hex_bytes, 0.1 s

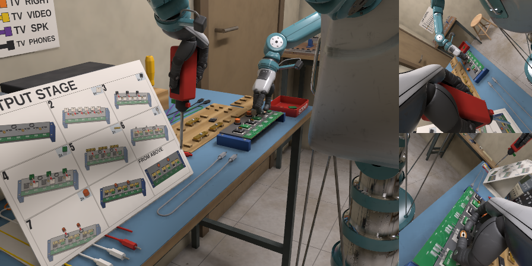R 194 411 1177, -1 100 -2, -53 -2 -85, 7, tips 18 31 106, 18 61 108, 7 44 68. L -25 206 800, -15 99 9, -51 0 -86, 35, tips 1 -14 123, 22 -61 125, 3 -66 126. Base. Camera 453, 0 37 93, 100 1 0

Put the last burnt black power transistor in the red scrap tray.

8008017D1800800800F53800800800800800800800800800800800800800800800CAC800800800800800800800800800800800800
